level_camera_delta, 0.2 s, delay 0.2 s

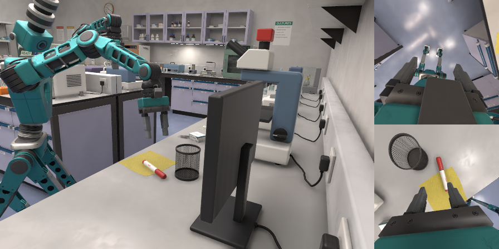R -91 264 807, 15 97 -21, -86 2 -51, 52. L -354 72 1261, 0 100 0, 31 0 -95, 94. Camera 388, 1 27 96, 100 -5 0

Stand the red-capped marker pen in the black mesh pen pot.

R468566504507487507500 L500500500
